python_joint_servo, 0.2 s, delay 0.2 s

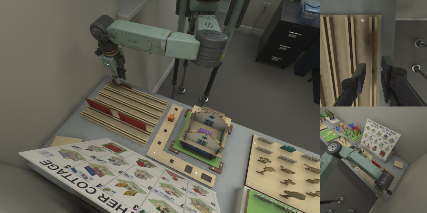R joints -23 104 86 110 75 89 3, 610 -252 70, -1 1 -100, -100 0 1, 24. Torso joints 607. Base. Camera 1004 153 621, -50 -24 -83, -43 90 -1
arm.servo_j([-0.403, 1.822, 1.495, 1.917, 1.301, 1.562, 0.052])
arm.gripper.move(0.024)
torso.move(0.607)
base.move(0.000, 0.000, 0.000)

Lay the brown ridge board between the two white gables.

arm.servo_j([-0.407, 1.812, 1.512, 1.935, 1.327, 1.542, 0.042])
